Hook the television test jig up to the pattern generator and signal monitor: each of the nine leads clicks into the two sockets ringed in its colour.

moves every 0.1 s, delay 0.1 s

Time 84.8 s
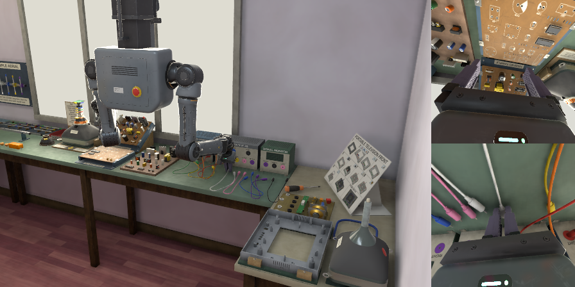C519 R522718772512592537405500532012e471652674 L343676814515592536408500539094e369651722

hold
hold
hold
hold
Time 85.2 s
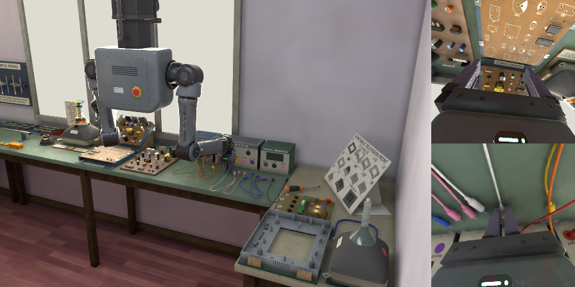C519 R522718772512592537405500532012e471652674 L343676814515592536408500539094e369651722

hold
Re506500497
Re515500493
Re520499491
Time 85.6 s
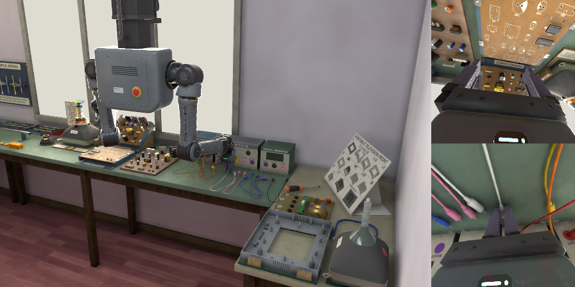C519 R522718772513592537405500532012e472652674 L343676814515592536408500539094e369651722

Re522498491
R501499500e521498493
R502490502500500501500e509500500
R503479505501501503500e495501509
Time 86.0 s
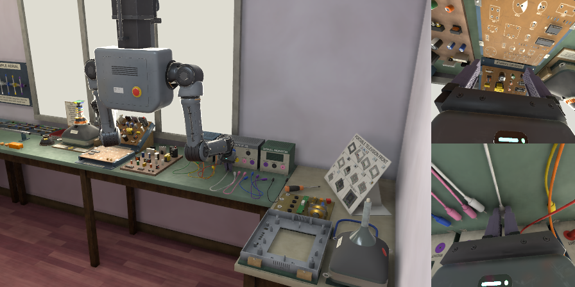C519 R522718771513592537405500532012e481651670 L343676814515592536408500539094e369651722

R503471508502501504500
R503469510502501505500
R495476515502503507500
R485485521503503509500
